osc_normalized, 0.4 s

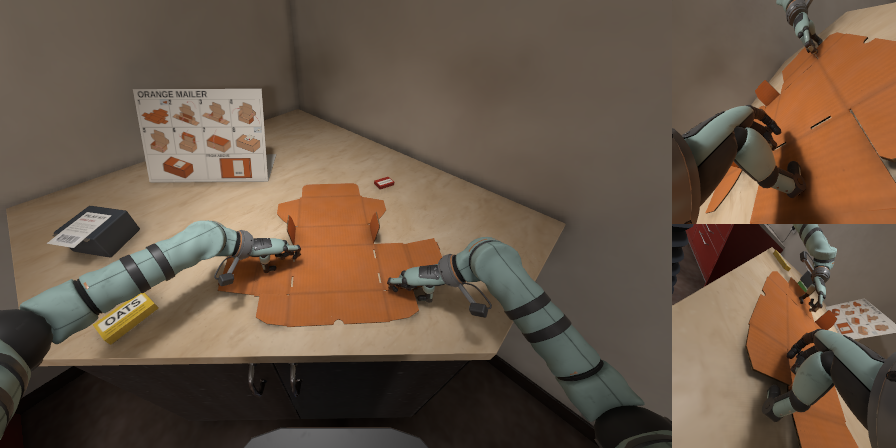R 420 -163 3, 4 13 -99, 29 95 14, 29, tips 13 10 91, 13 68 91, 6 36 63. L 505 127 9, 11 -26 -96, -38 88 -28, 30, tips 13 -10 91, 13 -68 91, 5 -37 63. Base. Head 0 41. Camera 104 0 543, 72 0 -70, 0 -100 0

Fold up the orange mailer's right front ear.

[-0.002, 0.003, -0.008, 0.000, 0.000, 0.000, 0.26, 0.000, 0.000, 0.000, 0.000, 0.000, 0.000, 0.000, 0.000, 0.000, -0.001, -0.006, -0.010, 0.000, 0.000, 0.000, 0.25, 0.000, 0.000, 0.000, 0.000, 0.000, 0.000, 0.000, 0.000, 0.000, 0.000, 0.000, 0.000, 0.000, 0.000]
